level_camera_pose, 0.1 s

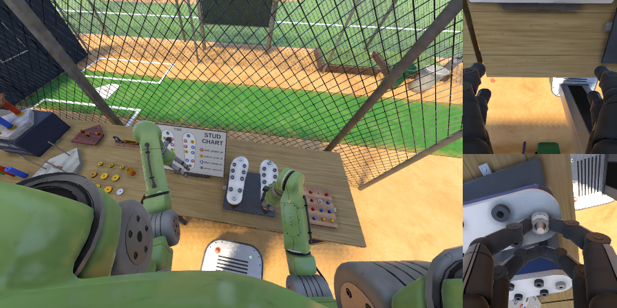R 166 731 230, -13 99 5, -39 0 -92, 15, tips 19 -14 146, 18 16 146, -18 5 141, -18 -4 141. L -281 637 348, 0 100 0, 98 0 -18, 126, tips 18 74 147, 18 -74 147, -18 -74 147, -18 74 147. Base. Camera 923, 0 83 56, 100 0 0
R542683307487599505461500408015t500500500i500500500m500500500r500500500 L430659337500600500598500482126t500500500i500500500m500500500r500500500 B500500500

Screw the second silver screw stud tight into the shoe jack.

R543682309491599511420500439000t500539473i500448458m500461467r500539467
